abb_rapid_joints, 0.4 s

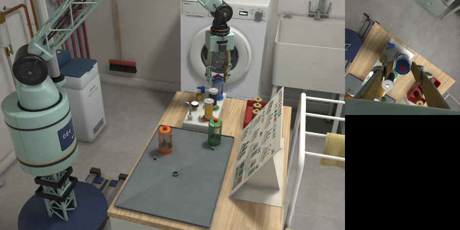R joints -30 43 91 0 46 -87, 761 426 150, 0 0 -100, 89 46 0, 68. Torso joints 148. Base. Camera 1035 -1215 1035, -25 79 -55, 96 29 -2
MoveAbsJ [-30.2,42.8,91.0,0.1,45.9,-87.1], vmax, fine, tool0;
g_MoveTo 68.0;
Set_torso [147.8];
Set_base [0.0,0.0,0.0];

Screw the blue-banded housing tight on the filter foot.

MoveAbsJ [-30.2,42.8,91.0,0.2,46.0,-94.6], vmax, fine, tool0;
g_MoveTo 49.4;
Set_base [0.0,0.1,0.0];
